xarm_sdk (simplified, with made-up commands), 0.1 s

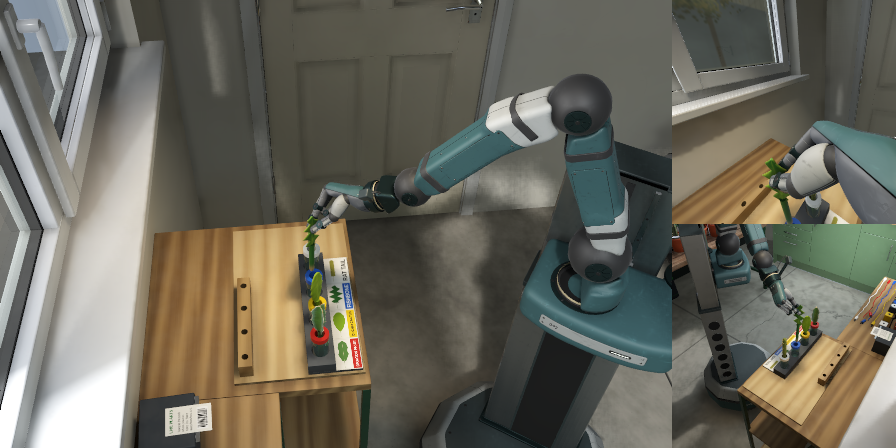R 225 -539 276, 64 -39 -67, -52 -85 0, 0, tips 15 38 125, 17 51 125, 6 44 65. Base. Camera 1089 18 1358, -60 -35 -72, -50 87 0
arm.set_servo_cartesian([225.1, -539.3, 275.9, -179.8, -48.0, -31.5])
arm.set_gripper_position(0)
arm.move_thumb(14.6, 38.4, 124.5)
arm.move_index(16.7, 50.7, 125.3)
arm.move_middle(6.5, 44.3, 64.8)
base.move(0.0, 0.0, 0.0)

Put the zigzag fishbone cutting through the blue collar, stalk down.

arm.set_servo_cartesian([218.4, -542.1, 267.8, -180.0, -47.9, -31.7])
arm.move_thumb(16.0, 46.8, 121.7)
arm.move_index(17.8, 43.1, 122.2)
arm.move_middle(6.5, 44.3, 64.7)
base.move(0.2, 0.0, 0.0)
